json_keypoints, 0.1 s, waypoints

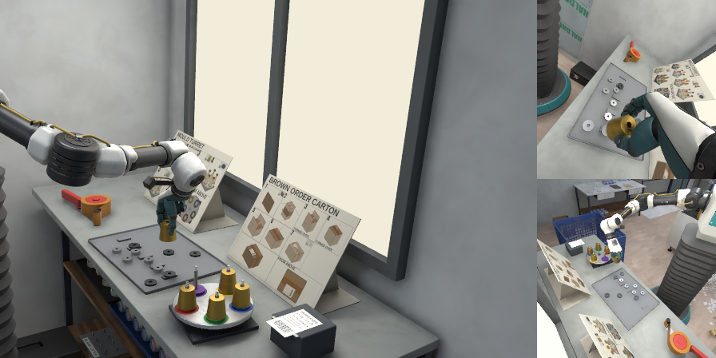R 363 -502 181, 0 0 -100, 50 87 0, 33, tips 17 23 124, 24 71 126, 6 71 125, -10 43 56, -22 42 51. Base. Camera -803 -1439 827, 84 45 -31, 49 -87 7
{"arm": {"points": [362.7, -501.6, 301.5, 349.6, -524.7, 181.4, 376.0, -478.4, 181.5], "thumb": [16.5, 22.6, 124.4], "index": [24.0, 70.8, 125.6], "middle": [6.4, 70.8, 124.9], "ring": [-10.4, 42.5, 55.6], "little": [-21.9, 41.7, 50.9]}, "base": [0.0, 0.0, 0.000]}

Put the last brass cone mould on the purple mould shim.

{"arm": {"points": [357.4, -520.9, 303.2, 347.3, -538.1, 183.3, 366.9, -503.8, 183.2], "thumb": [20.2, 58.6, 110.3], "index": [21.8, 51.8, 120.2], "middle": [5.9, 53.2, 118.0], "ring": [-10.2, 42.4, 55.7], "little": [-20.9, 40.4, 52.2]}, "base": [0.2, 0.0, 0.001]}
